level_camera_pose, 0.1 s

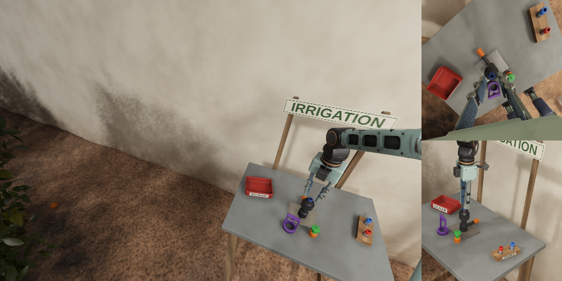R 412 619 457, 1 100 0, 71 -1 -71, 33. Base. Camera 1555, 0 61 80, 100 0 0
R603655364501600500571499429033 B500500500

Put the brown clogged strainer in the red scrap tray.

R603659364501600500571499429033
